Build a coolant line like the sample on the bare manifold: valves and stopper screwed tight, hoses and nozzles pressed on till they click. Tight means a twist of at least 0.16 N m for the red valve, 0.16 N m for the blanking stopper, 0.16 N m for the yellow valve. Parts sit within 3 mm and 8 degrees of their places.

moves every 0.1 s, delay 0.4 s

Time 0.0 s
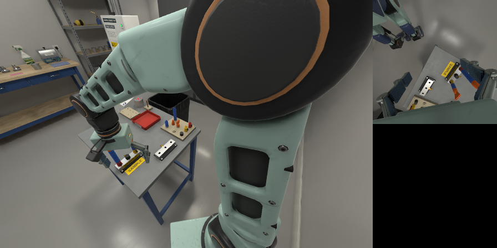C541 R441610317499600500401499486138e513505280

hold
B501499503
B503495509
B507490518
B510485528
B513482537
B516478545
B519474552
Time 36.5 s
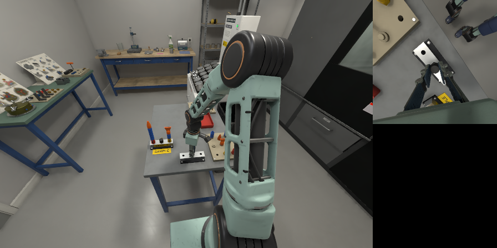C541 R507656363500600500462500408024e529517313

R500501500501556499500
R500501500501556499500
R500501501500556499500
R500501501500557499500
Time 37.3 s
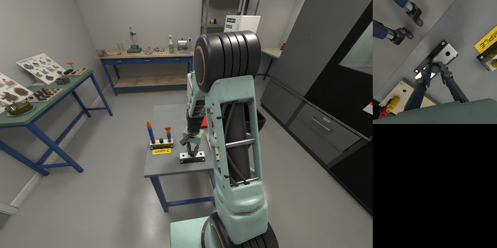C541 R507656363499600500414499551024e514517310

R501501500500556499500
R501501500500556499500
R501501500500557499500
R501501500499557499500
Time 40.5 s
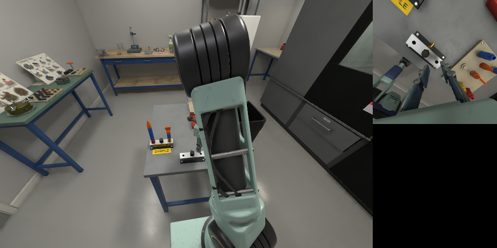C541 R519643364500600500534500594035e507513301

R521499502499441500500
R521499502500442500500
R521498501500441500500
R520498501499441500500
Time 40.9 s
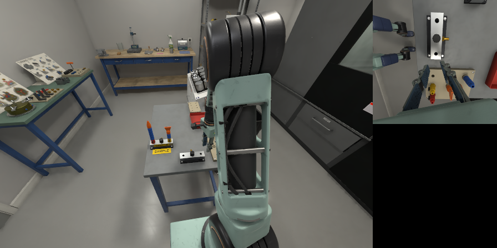C541 R529642365500600500440500580035e519512302

R520499502499442500500
R521499502500442500500
R521498501500442500500
R521498501500442500500
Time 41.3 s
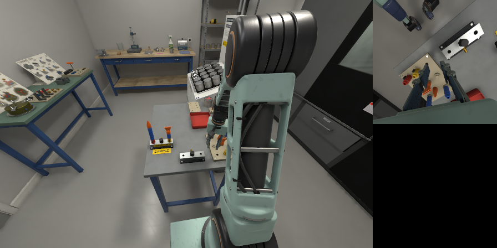C541 R538641366500600500400500506035e528511303

R520499501499442500500
R520499501499442500500
R520498502500442500500
R521498502500442500500
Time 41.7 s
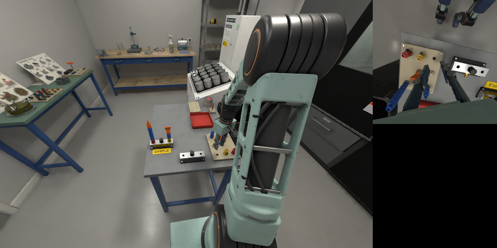C541 R547641366500600500424500435035e534511303

R521499501500441500500
R521499501500441500500
R520499502500442500500
R519500502500445500500
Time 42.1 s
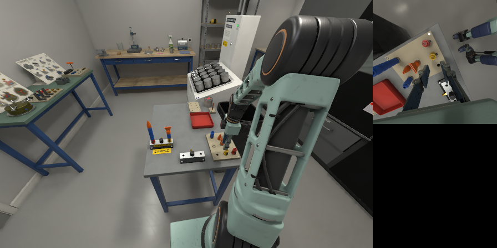C541 R555640367500600500501500400035e543512302

R516501501500456500500
R511501500500468500500
R508501500500474500500e525507494
R508502501500475500500e545514488
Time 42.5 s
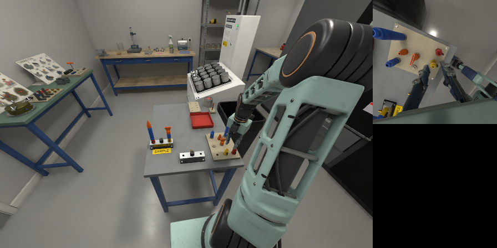C541 R566640368500600500584500445035e554514301

R510503501500477501500e556521485
R508509502500479501500e556528488
R506512502501483500500e547530491
R503508502501490500500e529520494
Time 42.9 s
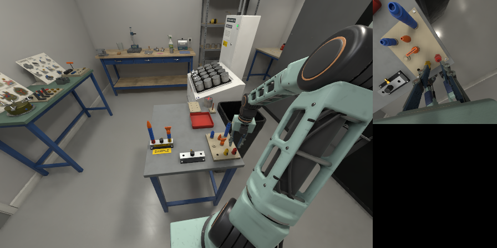C541 R569640368500600500598500481036e560516299

R501503501500496500500e513509497
R499501500500499500500e507505499
Re505504498
hold
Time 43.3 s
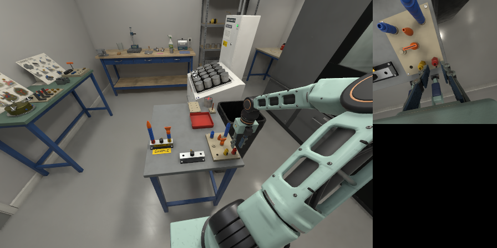C541 R573644368500600500599500511035e585528294

hold
hold
hold
R500510500e508509502
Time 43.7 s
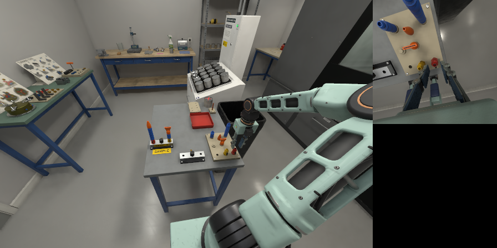C541 R573644368500600500599500512035e587530293

R499520500e514517505
R499526500e512517508
R499526500e507513509
R499523500
R500517500
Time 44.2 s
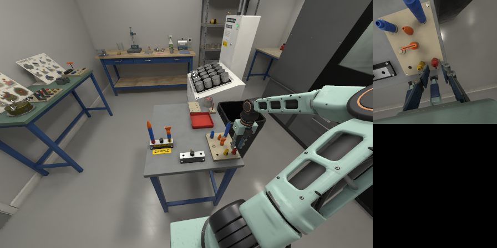C541 R573649368500600500599500512036e590534295

R500509500
R500503500
hold
R500500500500500500464
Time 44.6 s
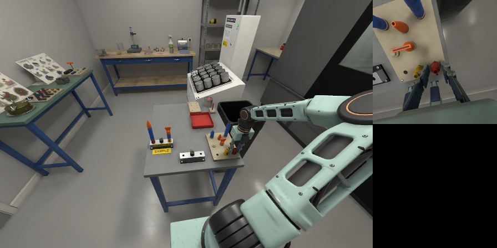C541 R572658368500600500599500512035e592538298

hold
hold
hold
hold
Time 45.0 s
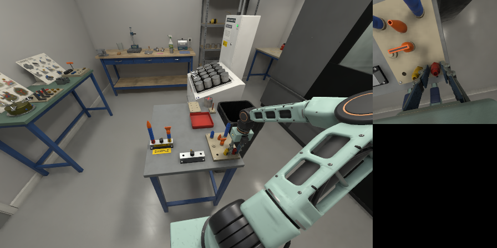C541 R572659368500600500599500512035e592539299

hold
hold
hold
R500485500
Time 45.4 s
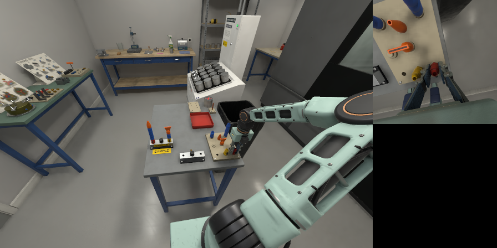C541 R572659368500600500599500512024e592539299

R499470500
R495459499
R488456499
R474465498
R461478497
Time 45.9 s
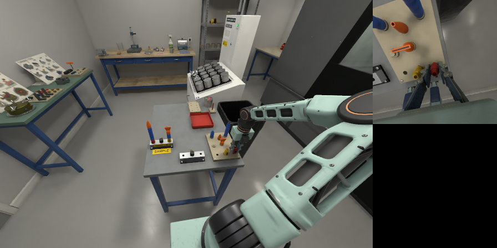C541 R572653368500600500599500512024e591536296

R452491497e484489508
R450499496e485493513
R450503496e484495515
R449504496
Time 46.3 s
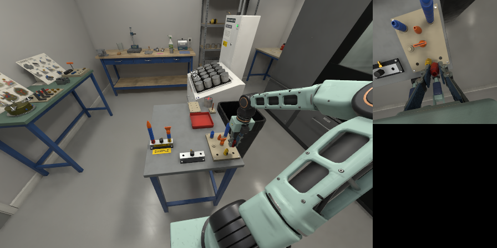C541 R562638367500600500599500512024e584527293

R449504497
R450504496
R450504496
R449503496
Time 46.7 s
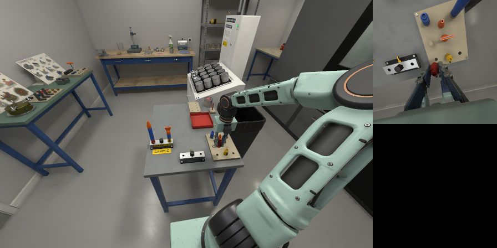C541 R542639366500600500599500512024e578525297

R450503496
R450505496
R452510497
R456515497
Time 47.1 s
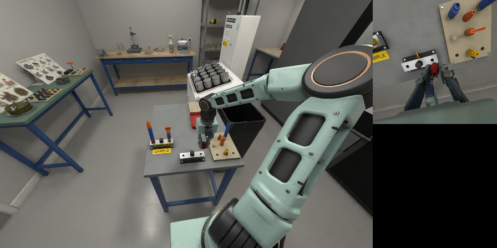C541 R518640364501600500599499512024e566523308

R471519498
R488518499
R498513499
R500506500
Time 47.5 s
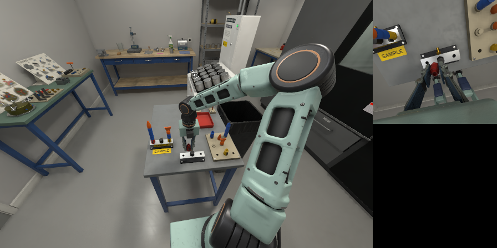C541 R499644362501600500599499512024e557524315

hold
hold
hold
R500505499
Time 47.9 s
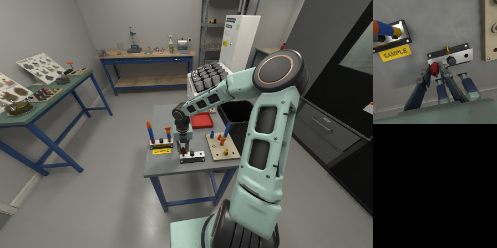C541 R494650362500600500599500512024e552528322

R500510499
R500511499
R500508500
R500504500
hold
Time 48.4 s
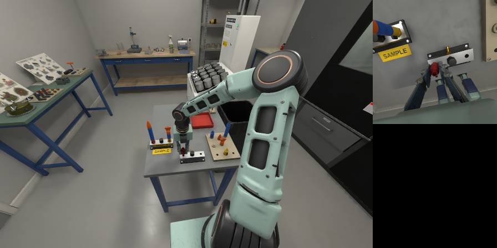C541 R494651362500600500599500512024e552528322

hold
R500501500500520500500e495497498
R500501500500541500500
R500501500500551500500
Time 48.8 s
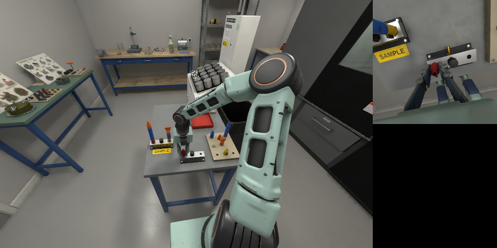C541 R494655362500600500599500512024e552530324

R501501500500555500500
R501501500500558500500
R501501500500558500500
R501501500500557500500
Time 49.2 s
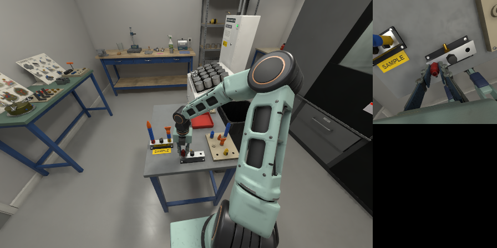C541 R494655362500600500598500482024e549528323

R501501500500558500500
R501501499500558500500e483494495
R501501499500558500500
R501501499500558500500
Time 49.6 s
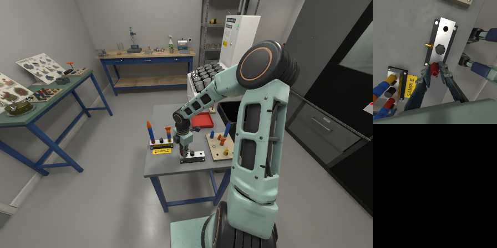C541 R494655362500600500552500414024e540523319

R501501499500557500500
R501501499500557500500
R501501499500558500500
R501501499500558500500
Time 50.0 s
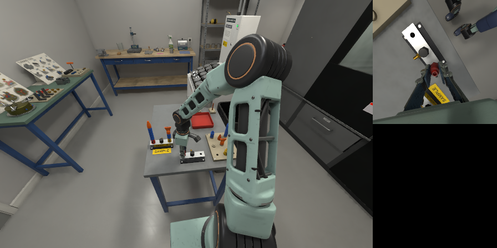C541 R494655361500600500458500409024e530519315

R501502499500557500500
R501502499500558500500
R502502499500558500500
R502502499500558500500
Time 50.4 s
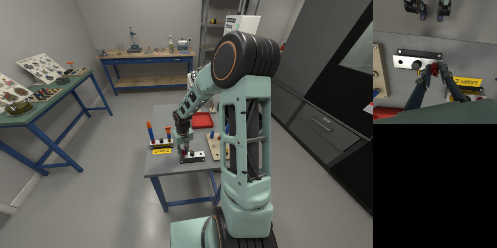C541 R494655361500600500407500463024e524518313

R502502499500558500500e487500496
R502502499500557500500
R502502499500557500500
R502502499500558499500
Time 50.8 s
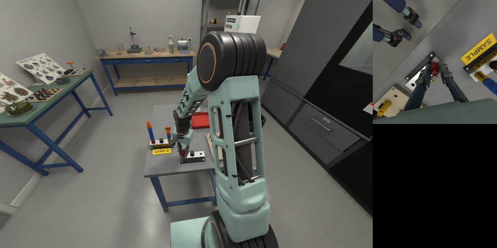C541 R494655361500600500418500557024e515517310

R502502499500558499500
R502502499500557499500
R502502499500558499500
R503502499500558499500
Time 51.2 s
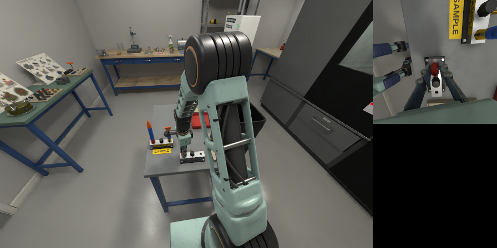C541 R494655362499600500490500600024e508517308

R503502499500557499500
R503502499500549499500e477506493
R503502499500539499500e471509491
R503501499500523499500
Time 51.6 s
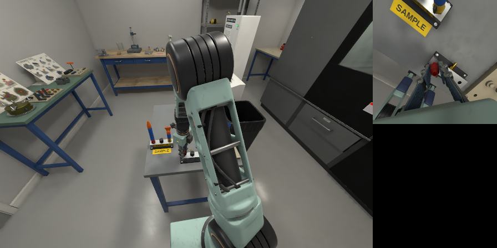C541 R494655362499600500561500579024e503518306

hold
hold
R503501499500500499512
hold
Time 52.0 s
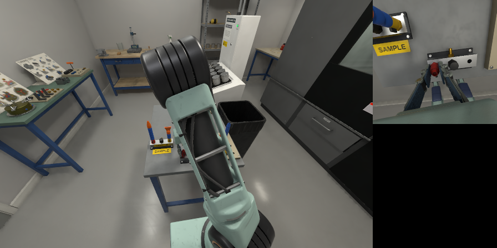C541 R494655362499600500598501518024e494520303

hold
hold
R499499500500497499500
R499488500500484500500e497496492
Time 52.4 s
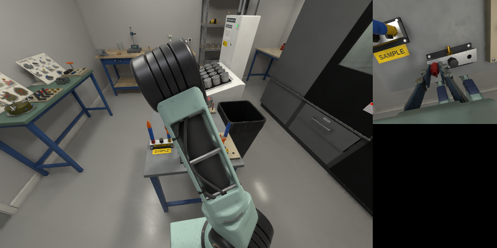C541 R494655362499600501599501511024e492520302

R498477501499469500500e505490487
R498479500499456500500e515489492
R499488500499446500500
R500495501500442500500
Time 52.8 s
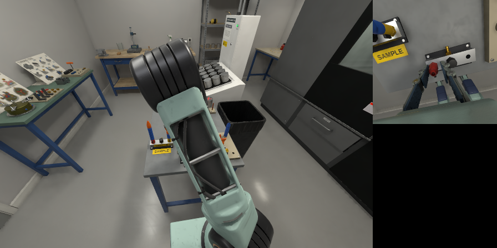C541 R494655361500600500599500512036e491520302

R500498501500441500500
R500499500499440500500
R500499500499440500500
R500499500499441500500
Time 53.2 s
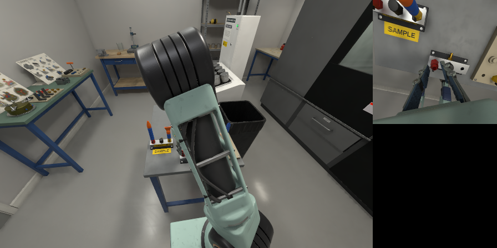C541 R493647361500600500573500568036e496516299

R500499499499441501500
R500500500500441501500
R501500500500441500500
R500500500500440500500
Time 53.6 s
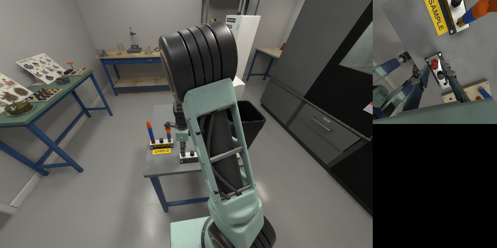C541 R494646362501600500493500600036e503514300

R500500500499440500500
R500500500499441500500
R500500500499441500500
R500500500500441500500
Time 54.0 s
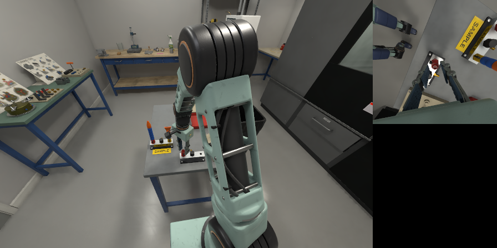C541 R494646361500600500418500557036e510513302

R500500500500441501500
R500500500499441500500
R500500500499441500500
R500501500500440500500
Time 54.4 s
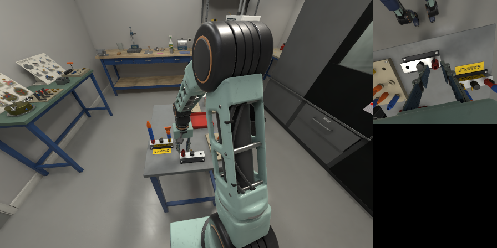C541 R494646361500600500408500461036e517513305

R500501499500440500500
R500501500500441500500
R500501501500441500500
R500501500499441500500
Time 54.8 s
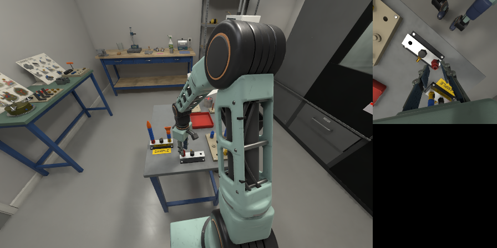C541 R494646362500600500472500404036e523514307

R500502499499441500500
R500505500500441501500
R500510500500443501500
R500518500500455500500
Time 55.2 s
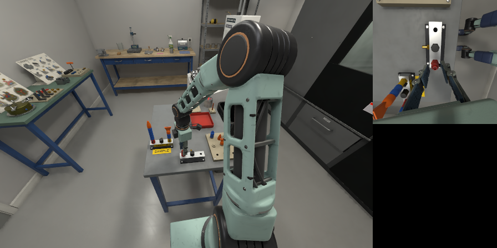C541 R494647362500600501549500413036e528515309

R500522500500469500464
R499515500500483500500
hold
hold
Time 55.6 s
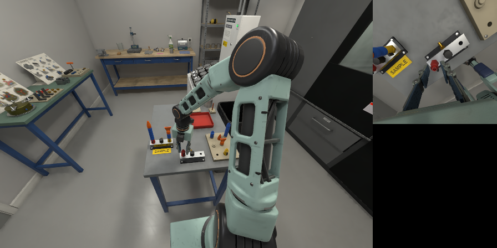C541 R494649361500600500598500482036e535518313

hold
hold
R501500500500504500500
R501500500500520500500
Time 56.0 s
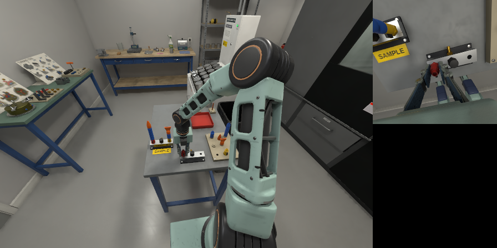C541 R494655361500600500599500512024e537522318

R501500500501539500500
R501500500501551500500
R501500500500556500500
R501500500500557500500
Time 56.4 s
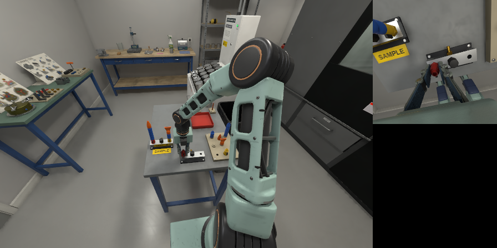C541 R494655361500600500600500506024e536521318

R501500500500558499500
R501500500500558499500
R501500500500558500500
R501500500500558499500
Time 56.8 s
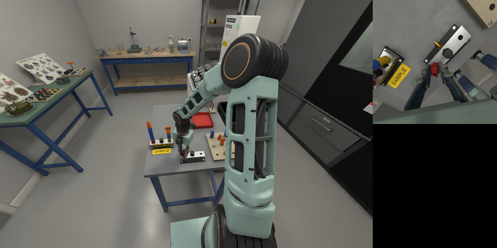C541 R494655361500600500576500435024e528519315

R501500500500558499500
R501500500500557500500
R501500500500557499500
R501500500500558499500
